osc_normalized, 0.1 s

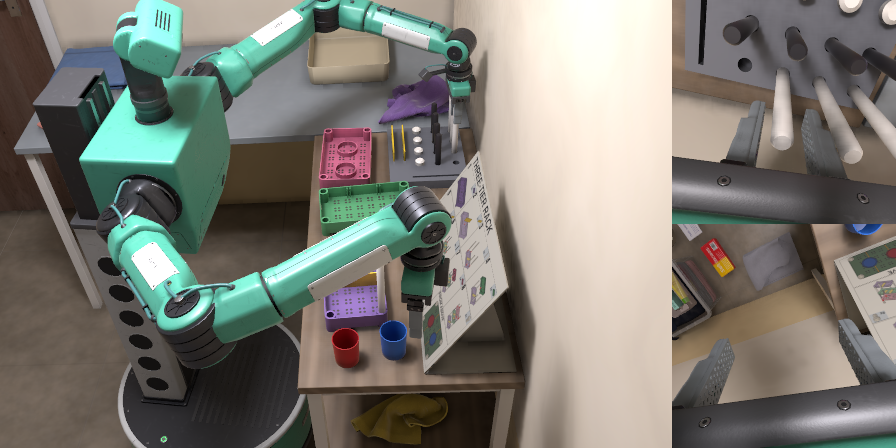R 636 -395 339, -1 0 -100, 6 100 0, 88. L 683 463 150, 0 0 -100, -19 98 0, 32. Base. Camera 677 -1195 1269, -15 72 -67, 99 15 -7

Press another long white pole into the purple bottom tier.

[0.000, 0.000, 0.000, 0.000, 0.000, 0.000, -0.60, 0.000, 0.000, 0.000, 0.000, 0.000, 0.000, 0.97, 0.000, 0.000, 0.000]
